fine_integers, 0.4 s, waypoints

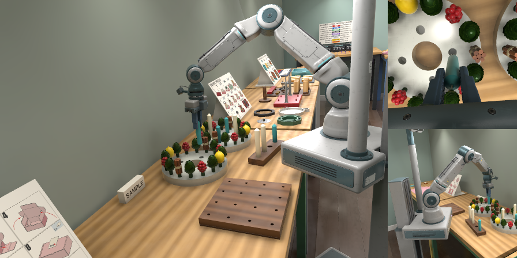R 499 367 182, 7 4 -100, 43 -90 -1, 20. Base. Camera -548 968 559, 83 -46 -31, -52 -85 -12
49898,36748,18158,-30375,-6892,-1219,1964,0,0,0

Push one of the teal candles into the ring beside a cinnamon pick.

49660,36904,14991,-30378,-6895,-1208,14,-14,6,-1
